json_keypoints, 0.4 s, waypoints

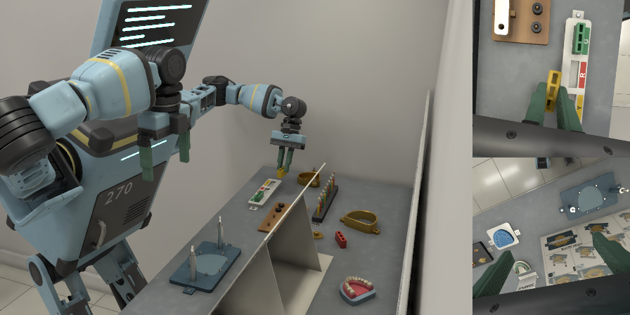R 340 -135 334, 0 0 -100, 0 100 0, 110. L 305 525 96, 0 -34 -94, -100 -1 0, 15. Base. Camera 929 -855 693, -47 81 -35, 86 51 0
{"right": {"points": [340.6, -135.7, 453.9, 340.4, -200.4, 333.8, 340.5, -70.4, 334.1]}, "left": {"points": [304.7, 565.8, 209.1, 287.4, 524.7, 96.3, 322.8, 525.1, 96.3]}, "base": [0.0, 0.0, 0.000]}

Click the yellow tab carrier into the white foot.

{"right": {"points": [339.5, -135.2, 454.1, 339.5, -199.9, 333.9, 339.7, -69.9, 334.3]}, "left": {"points": [304.2, 566.0, 209.3, 294.5, 525.1, 96.5, 314.5, 525.3, 96.5]}, "base": [14.2, -2.5, 0.127]}
